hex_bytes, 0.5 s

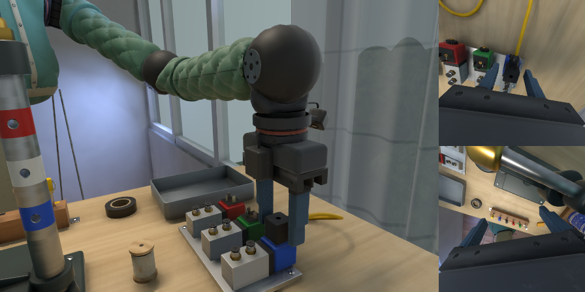R -304 -54 314, 0 100 0, -48 0 -88, 110. L 73 205 342, 0 100 0, 46 0 -89, 53. Camera 274, -1 26 97, 100 5 0

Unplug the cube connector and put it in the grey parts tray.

8008008008008008000007FB7F68097EE804802FFF
